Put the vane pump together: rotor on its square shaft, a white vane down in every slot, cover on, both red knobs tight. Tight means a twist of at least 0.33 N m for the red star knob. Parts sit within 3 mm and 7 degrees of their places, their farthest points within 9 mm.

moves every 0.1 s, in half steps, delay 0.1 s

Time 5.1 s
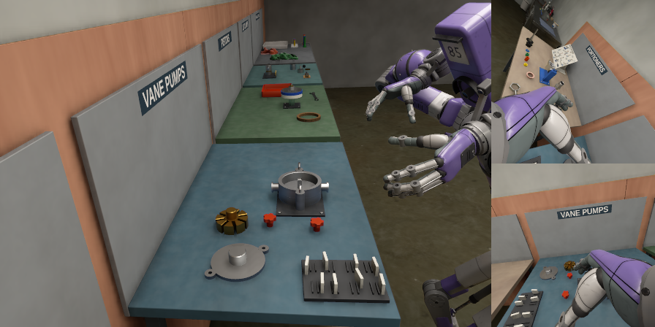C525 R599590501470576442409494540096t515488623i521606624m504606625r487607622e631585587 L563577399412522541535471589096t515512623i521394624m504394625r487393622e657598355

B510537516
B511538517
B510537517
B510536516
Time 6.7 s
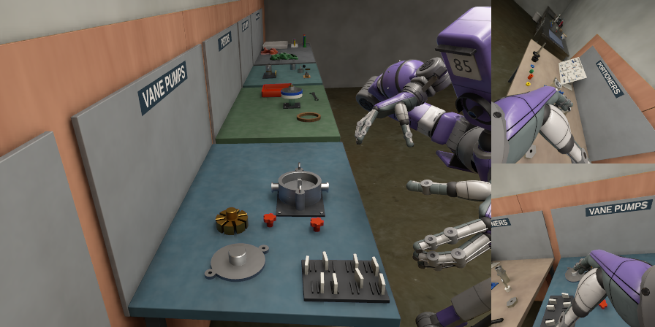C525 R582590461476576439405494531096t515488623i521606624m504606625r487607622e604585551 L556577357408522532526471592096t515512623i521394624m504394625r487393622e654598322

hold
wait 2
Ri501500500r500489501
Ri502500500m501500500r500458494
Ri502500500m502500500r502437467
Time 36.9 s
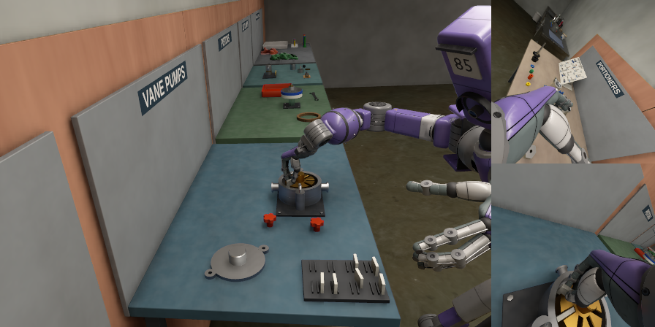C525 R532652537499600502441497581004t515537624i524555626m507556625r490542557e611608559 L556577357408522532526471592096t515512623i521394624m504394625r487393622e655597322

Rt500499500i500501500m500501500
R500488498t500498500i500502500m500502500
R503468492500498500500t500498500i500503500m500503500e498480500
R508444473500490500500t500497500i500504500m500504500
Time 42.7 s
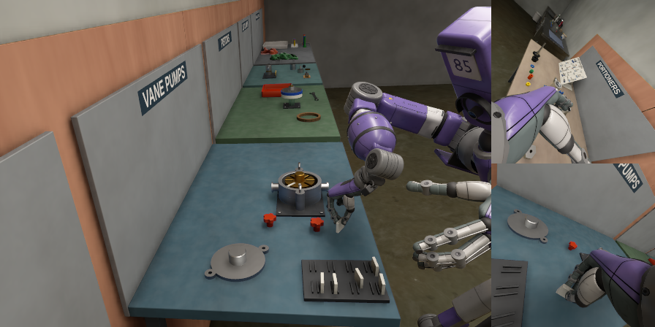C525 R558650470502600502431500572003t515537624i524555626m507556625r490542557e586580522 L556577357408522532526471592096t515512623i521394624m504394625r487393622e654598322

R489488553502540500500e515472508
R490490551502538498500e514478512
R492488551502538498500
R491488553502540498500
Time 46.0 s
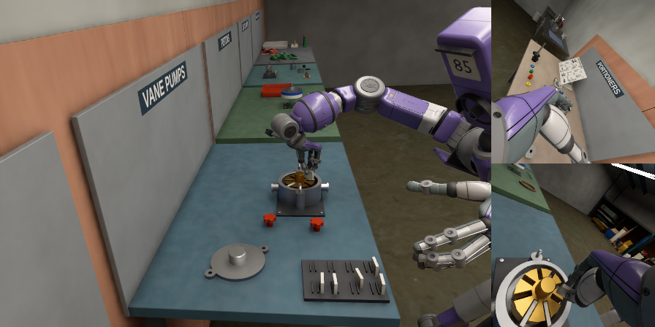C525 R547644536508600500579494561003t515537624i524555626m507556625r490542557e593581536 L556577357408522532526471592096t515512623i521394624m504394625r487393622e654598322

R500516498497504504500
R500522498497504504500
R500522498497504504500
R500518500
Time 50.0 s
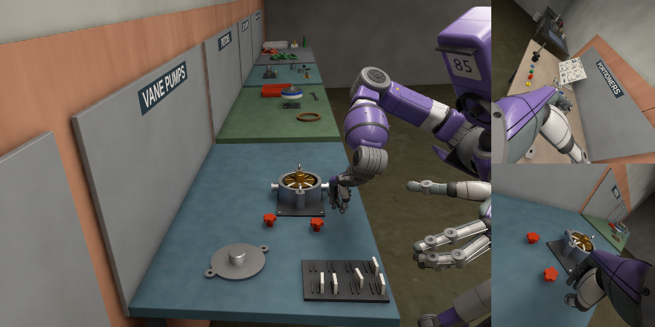C525 R562651481500600502462498593014t515532624i524562626m506561625r490540566e590571520 L556577357408522532526471592096t515512623i521394624m504394625r487393622e655597322

R515500448498460500500
R515500448500460500500
R515502448500460498500
R514502450498460498500
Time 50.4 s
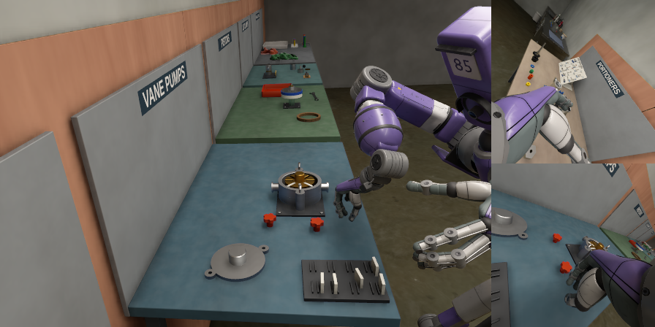C525 R565651470500600502437498578014t515532624i524561626m506561625r490540566e589570514 L556577357408522532526471592096t515512623i521394624m504394625r487393622e655597322

R515502448498460500500e487520490
R517502448498460500500e485524490
R517504446500460500500
R515504448500460500500
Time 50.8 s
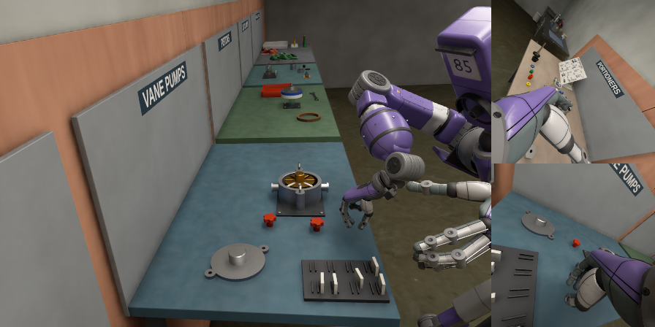C525 R569651459500600501418499557014t515532624i524561626m506561625r490540566e586573511 L556577357408522532526471592096t515512623i521394624m504394625r487393622e655597322

R515506448498460500500
R515506448498460500500
R514510450498460500500
R514512452498460500500
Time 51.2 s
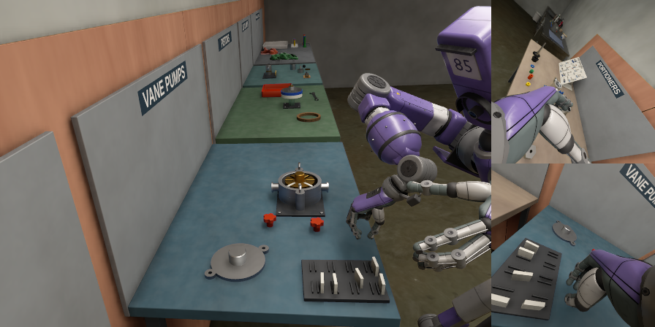C525 R572653448500600501405499531014t515532624i524561626m506561625r490540566e585574507 L556577357408522532526471592096t515512623i521394624m504394625r487393622e655597322

R511514455498464500500
R510518461500470500500
R509520469500478500500
R506520479
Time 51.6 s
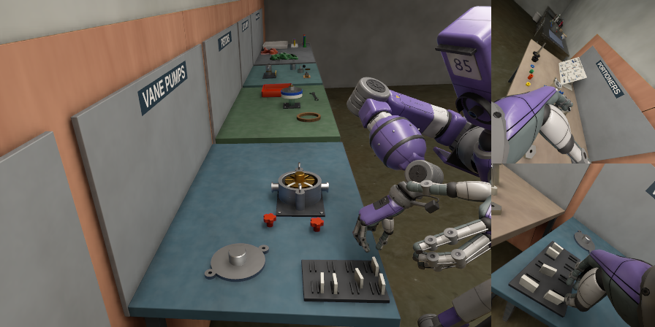C525 R574656439500600501400500508014t515532624i524561626m506561625r490540566e583576503 L556577357408522532526471592096t515512623i521394624m504394625r487393622e655597322

R504516490498496500500
R501510496
hold
hold
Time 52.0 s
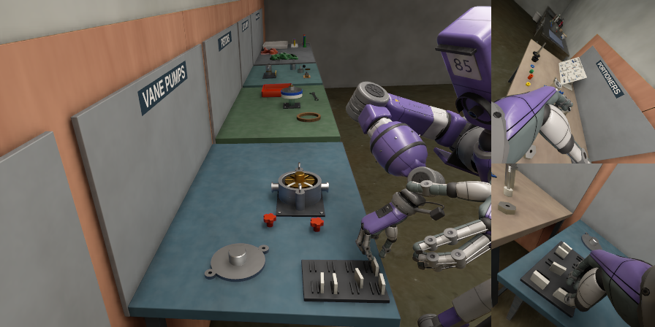C525 R575659437500600500400500504014t515532624i524561626m506561625r490540566e582578502 L556577357408522532526471592096t515512623i521394624m504394625r487393622e655597322

R500500500
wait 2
R500510500
R500518502
R500524502
R500524502t500501500i500496499m500498500
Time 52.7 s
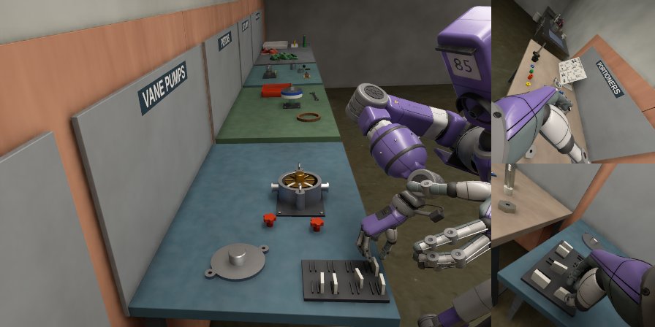C525 R574661437500600500400500505014t515532624i524562626m506561625r490540566e582580501 L556577357408522532526471592096t515512623i521394624m504394625r487393622e655597322

R498518500500498500500t500503500i500494499m500496500
R498510500i499494500
R500504500t500503500i499496500m500496500
Rt500503500i500495500m500496500
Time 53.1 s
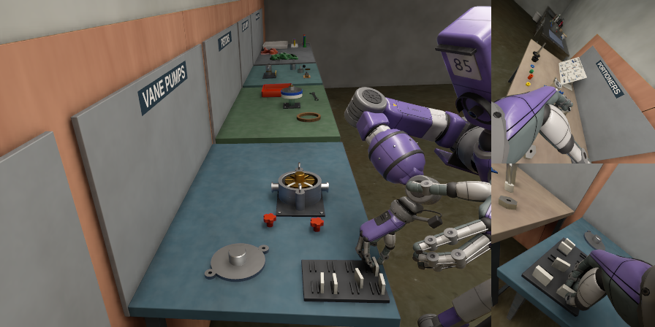C525 R574664437500600500400500504007t515535624i524556626m506558625r490540566e581582501 L556577357408522532526471592096t515512623i521394624m504394625r487393622e655597322

Rt500498500i500499499m500496500
Rm500495500
Rt501503499i499498499m500500499
Rt501510498i499496499m500500499r500500498
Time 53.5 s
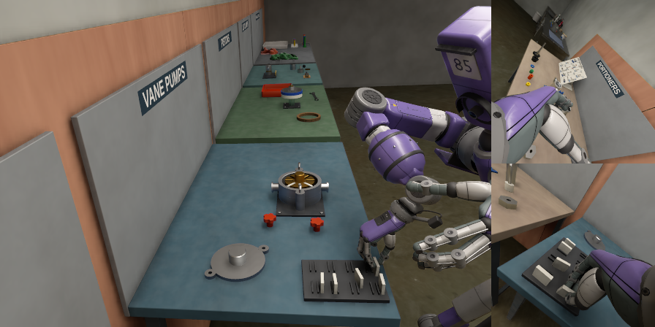C525 R574664437500600500400500504006t515532624i524554625m506553625r490540566e581582501 L556577357408522532526471592096t515512623i521394624m504394625r487393622e655597322

R500498500t501511498m500500499r500500497
R497486506500502500500t500508498i499496499m500498499e505486507
R493472515500504500500t501506499i499495499m500497499r500500497e511474518
R483458540500514500500r500500497
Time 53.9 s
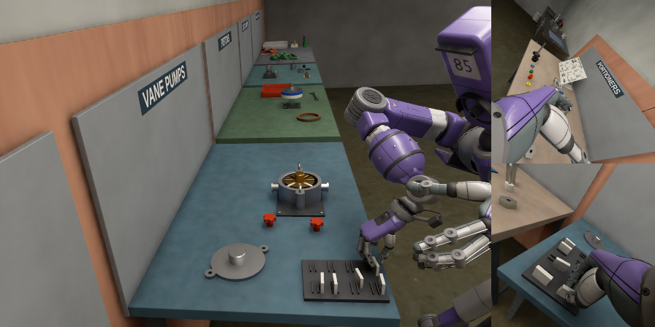C525 R574663438500600500400500504004t515536624i524555625m506556625r490540563e582579502 L556577357408522532526471592096t515512623i521394624m504394625r487393622e655597322

R476452563500524500500t501506498
R467458580502532502500r500501497
R463468589502538502500
R460476597502542502500
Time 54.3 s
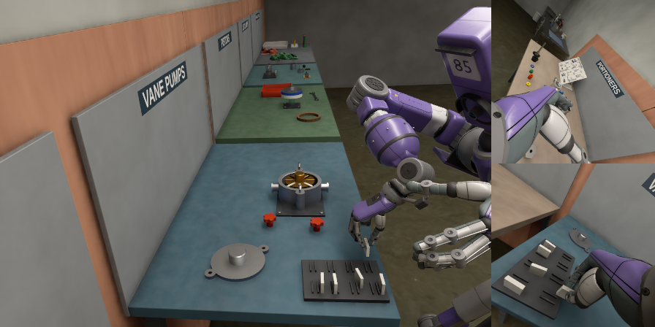C525 R569654451499600501402499522004t515535624i524554626m506556625r490541559e587574515 L556577357408522532526471592096t515512623i521394624m504394625r487393622e654598322

R460478597500542502500r500501498
R460480597502542502500e529492559
R460480595502540502500e532488554
R460478597502540502500
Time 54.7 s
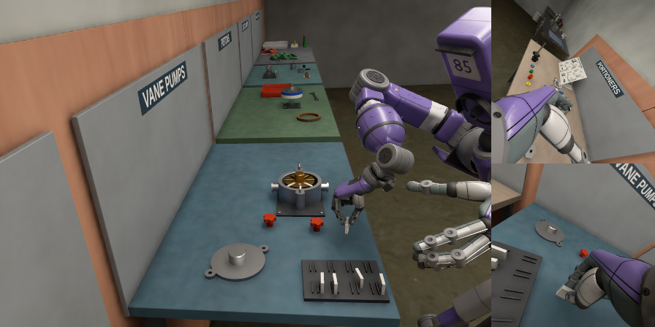C525 R561649471498600501413498550004t515535624i524554626m506556625r490542557e593572529 L556577357408522532526471592096t515512623i521394624m504394625r487393622e655598322

R462478595502540502500
R460478597502542502500
R461480593502542502500
R460480595502542502500
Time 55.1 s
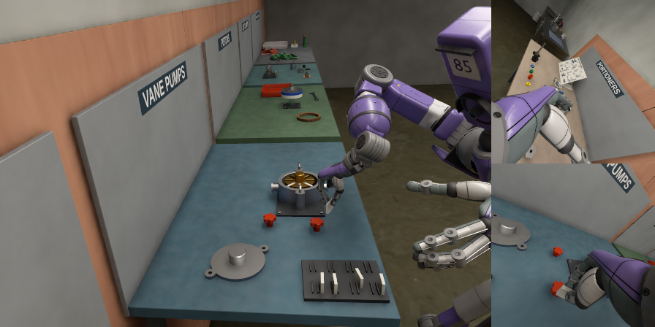C525 R552645491497600502431497573004t515535624i524554626m506555625r490542557e599573538 L556577357408522532526471592096t515512623i521394624m504394625r487393622e655598322

R460480595502540502500e522500528
R460478597502540502500e520500524
R460478597502542502500e515502519
R463480593502542502500e510506514
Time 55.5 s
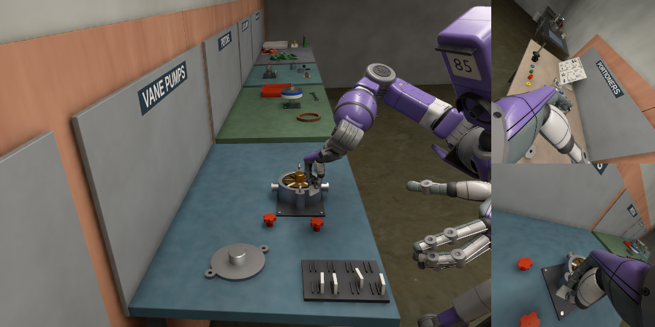C525 R544641511497600503455496589004t515535624i524554626m506555625r490542557e603574544 L556577357408522532526471592096t515512623i521394624m504394625r487393622e654598322

R461478593501540504500e505506509
R460480595502540502500e499508504
R461484593502540502500e494508499
R463498587502538502500
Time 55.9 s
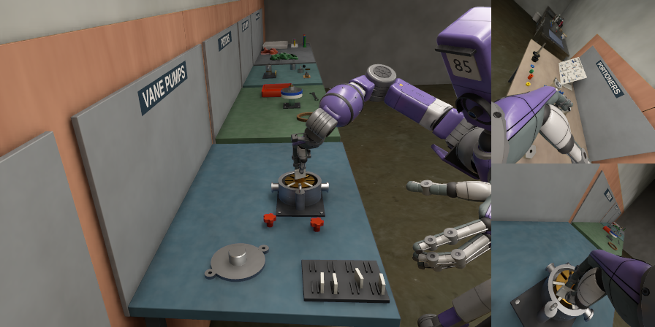C525 R536636531497600504484495599004t515535624i524554626m506555625r490542557e603575545 L556577357408522532526471592096t515512623i521394624m504394625r487393622e654598322

R467510576502534502500
R477526555502526502500
R486534536502518502500
R493534517502510502500
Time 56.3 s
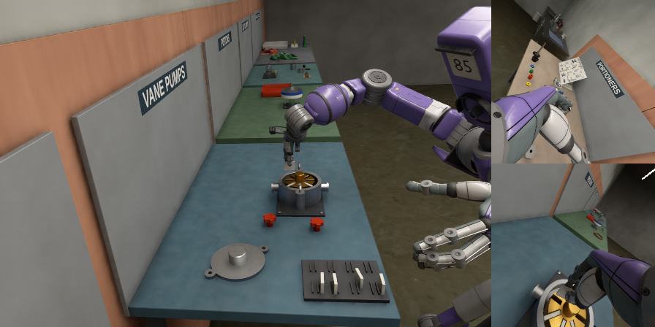C525 R531639545496600505506495600004t515535624i524554626m506555625r490542557e600580544 L556577357408522532526471592096t515512623i521394624m504394625r487393622e654598322

R497526508
R498514502
R500506500
hold
